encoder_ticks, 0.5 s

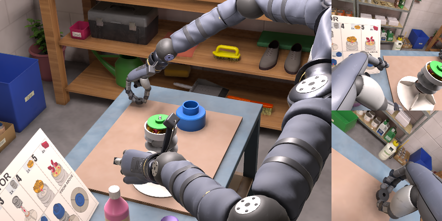R joints 79 35 -118 54 78 -24 37, 706 -322 42, 0 0 -100, 100 2 0, 21, tips 16 27 124, 24 63 125, 7 62 126, -10 43 57, -22 42 52. L joints 64 84 -89 128 51 -16 86, 450 206 223, 6 -75 -66, -100 -9 1, 84, tips 15 3 124, 24 -95 127, 6 -97 125, -10 -40 66, -22 -39 59. Torso joints 707. Base. Camera 17 1151 1040, 31 -78 -54, -94 -35 -4
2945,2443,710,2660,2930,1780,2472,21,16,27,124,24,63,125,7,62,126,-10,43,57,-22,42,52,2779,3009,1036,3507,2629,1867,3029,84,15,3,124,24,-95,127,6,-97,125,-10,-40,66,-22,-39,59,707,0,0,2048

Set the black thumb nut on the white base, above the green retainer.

2964,2509,787,2762,3094,1757,2118,6,16,34,123,23,59,124,6,59,124,-10,44,55,-22,42,50,2437,2785,1267,3446,2142,1775,3406,84,15,3,125,23,-99,125,6,-97,125,-10,-40,65,-21,-39,59,708,0,0,2048
